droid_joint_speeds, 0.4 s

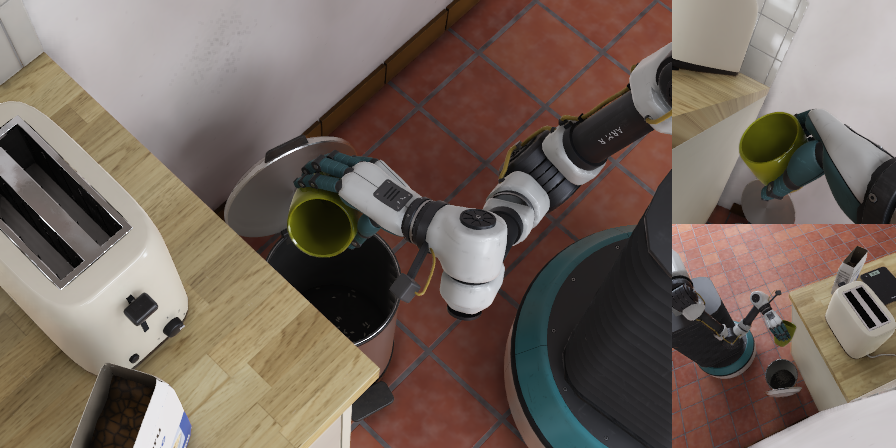R joints 19 22 117 -52 -105 71, 408 -481 902, 19 -56 -81, -10 -83 55, 91, tips 15 -11 123, 21 96 126, 4 95 126, -12 93 122, -28 90 109. Torso joints 216. Camera 876 -88 2236, -31 -25 -91, -63 78 0

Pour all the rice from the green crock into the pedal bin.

[0.52, -0.21, 0.14, 0.11, -0.04, -0.03, 0.21, 0.000, 0.000, 0.000, 0.000, 0.000, 0.000, 0.000, 0.000, 0.000, 0.000, 0.000, 0.000, 0.000, 0.000, 0.000, 0.000]
